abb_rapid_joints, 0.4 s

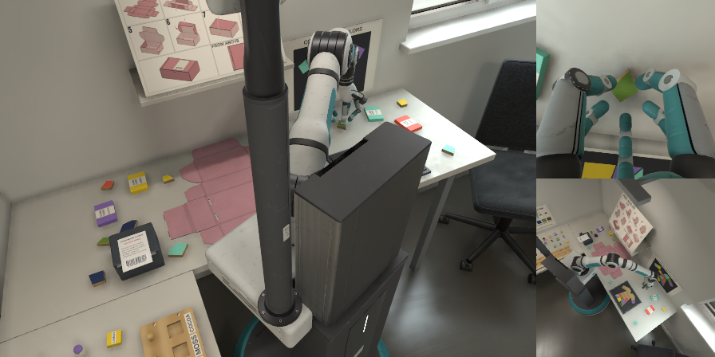R joints 61 53 68 0 59 -89, 386 -587 841, 0 1 -100, 89 47 0, 48, tips 0 -32 147, 31 -10 146, 19 26 146, -19 26 147, -31 -10 147. Torso joints 619. Base. Camera -348 437 1688, 56 -48 -68, -69 -72 -6
MoveAbsJ [60.9,52.8,68.0,-0.1,59.4,-88.6], vmax, fine, tool0;
g_MoveTo 48.4;
Set_thumb [0.0,-32.1,146.5];
Set_index [30.9,-10.0,146.3];
Set_middle [18.6,26.1,146.2];
Set_ring [-19.1,26.1,146.7];
Set_little [-30.5,-9.7,146.9];
Set_torso [618.6];
Set_base [0.0,0.0,0.0];

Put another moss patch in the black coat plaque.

MoveAbsJ [60.9,54.1,68.0,0.0,58.1,-88.6], vmax, fine, tool0;
g_MoveTo 48.8;
Set_thumb [0.0,-32.7,146.5];
Set_index [31.0,-10.1,146.2];
Set_middle [18.5,26.3,146.2];
Set_ring [-19.1,26.3,146.6];
Set_little [-29.9,-9.4,146.1];
